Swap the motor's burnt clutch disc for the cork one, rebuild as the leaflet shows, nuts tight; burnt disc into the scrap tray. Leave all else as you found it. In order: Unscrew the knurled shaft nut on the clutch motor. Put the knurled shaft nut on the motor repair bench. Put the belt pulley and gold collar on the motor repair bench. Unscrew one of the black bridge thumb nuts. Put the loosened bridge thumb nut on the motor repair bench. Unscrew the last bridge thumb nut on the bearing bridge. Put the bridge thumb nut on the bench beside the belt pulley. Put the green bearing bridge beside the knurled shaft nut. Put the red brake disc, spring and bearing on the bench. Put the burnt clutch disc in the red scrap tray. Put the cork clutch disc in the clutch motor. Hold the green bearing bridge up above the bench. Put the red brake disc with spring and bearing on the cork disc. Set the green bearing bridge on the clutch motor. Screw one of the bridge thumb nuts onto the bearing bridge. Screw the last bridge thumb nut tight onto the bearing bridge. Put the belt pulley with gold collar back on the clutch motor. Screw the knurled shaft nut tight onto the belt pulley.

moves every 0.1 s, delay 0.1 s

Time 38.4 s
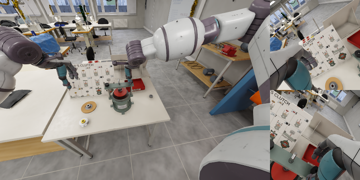C542 R493595379500600500483500598050t525522654i534592655m509592654e610508344 L412579355500600500517500402068t522486654i534397655m509398655e357568240

R499500500
Rt499503500
hold
Rt500501500
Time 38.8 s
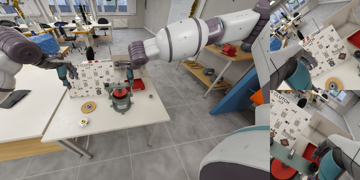C542 R495595377500600500483500598048t522524653i534592655m509592654e612508343 L412579355500600500517500402068t522486654i534397655m509398655e357567240

Rt500503500i500496500m500497500 Lt500497500i500503500m500504500
R500501500t500506500i500493500m500493500 Lt500494500i500507500m500507500
R499502500t500509500i500490500m500490500 Lt500490500i500510500m500510500
Rt500510500i500490500m500489500 Lt500490500i500505500m500506500
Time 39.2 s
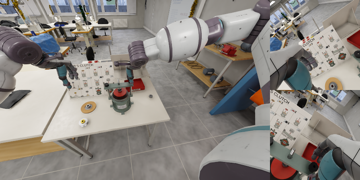C542 R495595377500600500483500598039t522528653i534587655m509587654e611509343 L412579355499600500517500402060t522483654i534402655m509403655e357567240

Rt500511500i500489500m500489500 Lt500497500i500505500m500506500
Rt499509500i500495500m500495500 Lt500497500i500504500
Rt500499500i500499500m500499500 Lt500499499i499503499m500502499
Rt501507497i499496498m499497498 Lt500490498i499506499m500505498
